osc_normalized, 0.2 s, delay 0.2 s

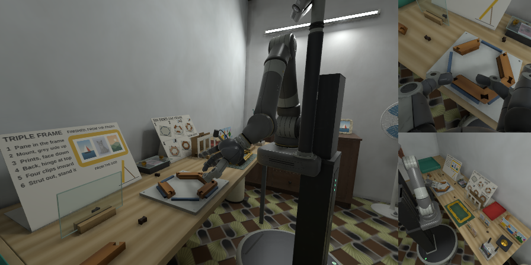R 187 530 95, 58 47 -66, 67 -74 6, 47, tips 0 -36 158, 30 125 157, 0 34 160, -30 124 157. Base. Camera -261 1033 361, 68 -72 -16, -73 -68 0

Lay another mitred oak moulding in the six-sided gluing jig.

[0.004, -0.001, 0.000, 0.000, 0.000, 0.000, 0.39, 0.000, 0.000, 0.000, 0.000, 0.000, 0.000, 0.000, 0.000, 0.000, 0.000, 0.000, 0.000, 0.125, 0.005, 0.132]
